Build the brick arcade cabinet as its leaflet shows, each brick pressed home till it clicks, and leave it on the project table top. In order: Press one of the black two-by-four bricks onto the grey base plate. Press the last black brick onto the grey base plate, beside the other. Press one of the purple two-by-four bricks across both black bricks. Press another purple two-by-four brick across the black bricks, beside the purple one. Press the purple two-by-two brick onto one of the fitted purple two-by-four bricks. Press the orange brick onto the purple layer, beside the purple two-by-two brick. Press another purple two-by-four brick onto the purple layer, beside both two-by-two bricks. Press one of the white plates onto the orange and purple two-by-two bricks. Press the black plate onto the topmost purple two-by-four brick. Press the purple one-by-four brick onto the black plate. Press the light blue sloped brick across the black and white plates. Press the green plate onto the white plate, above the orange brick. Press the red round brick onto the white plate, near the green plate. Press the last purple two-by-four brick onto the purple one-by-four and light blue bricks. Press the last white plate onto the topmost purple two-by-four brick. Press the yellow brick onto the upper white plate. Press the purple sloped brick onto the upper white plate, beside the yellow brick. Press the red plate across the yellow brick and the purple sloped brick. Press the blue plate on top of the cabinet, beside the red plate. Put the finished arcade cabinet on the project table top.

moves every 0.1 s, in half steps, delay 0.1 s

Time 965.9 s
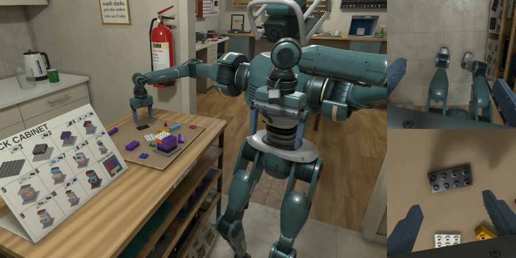C525 R433639574500600499578500563076e505577596 L552580402500600500424500565110e623537380

R492512512
hold
hold
hold
R498514499
R500528500
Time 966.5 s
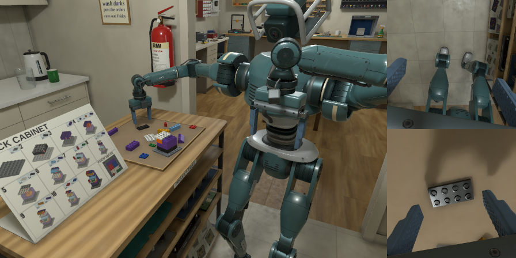C525 R432641575500600500578500563076e504576596 L552580402500600500424500565110e623537380

R500536500
R500534500
R500526500
R501516498
R501508498e504510500
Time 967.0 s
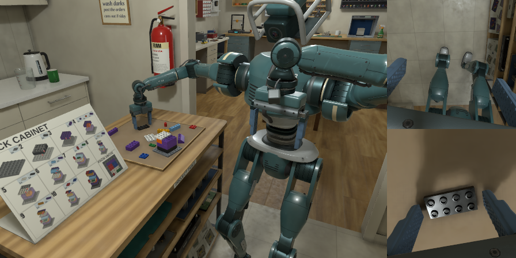C525 R432649575500600500578500563076e503577595 L552580402500600500424500565110e623537380

Re504510500
hold
R500500500500500500460
R500500500500500500460
R500500500500500500460
